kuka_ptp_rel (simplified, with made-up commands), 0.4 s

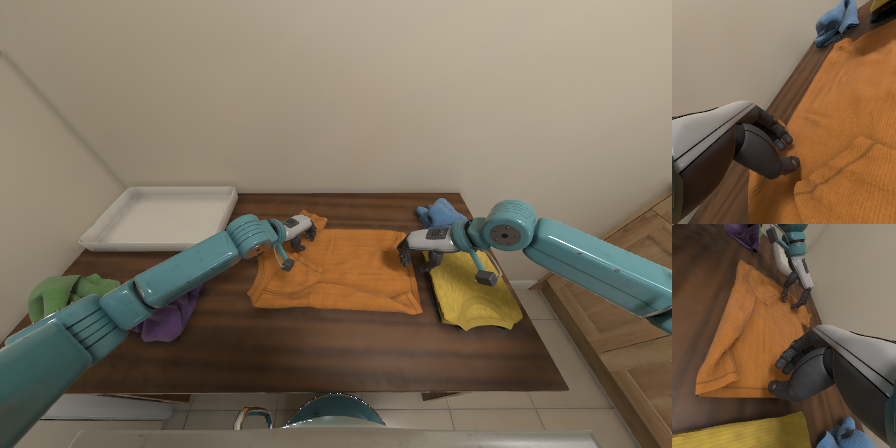R joints 48 58 -55 116 71 -56 -10, 435 -192 877, -1 0 -100, 53 85 0, 21, tips 15 29 124, 21 65 126, 4 65 125. L joints 45 33 -58 99 28 -49 28, 541 87 828, 17 -11 -98, -83 52 -20, 21, tips 15 -29 124, 21 -65 125, 4 -65 125. Torso joints 301. Base. Head 0 49. Camera 149 0 1353, 66 0 -75, 0 -100 0

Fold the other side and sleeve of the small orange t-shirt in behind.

R: PTP_REL {A1 1.86, A2 -4.65, A3 0.49, A4 -3.16, A5 -8.89, A6 -4.76, A7 14.72}
L: PTP_REL {A1 2.79, A2 -2.10, A3 -0.29, A4 -4.17, A5 2.71, A6 -0.72, A7 -1.82}
L: GRIP(20.6)
